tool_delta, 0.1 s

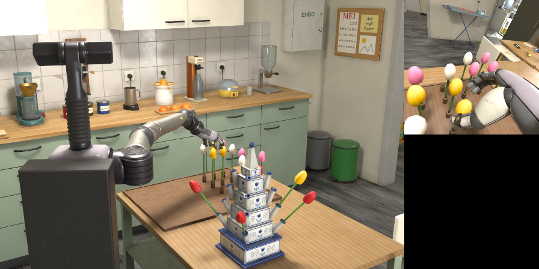R 43 626 1937, 13 86 50, 96 2 -29, 50, tips 13 8 104, 20 70 105, 5 70 105, -8 34 55. Base. Camera 833, 0 28 96, 100 1 0

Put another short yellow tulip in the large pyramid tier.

R500501501500500499500t500500500i500500500m500500500r500500500 B500500500
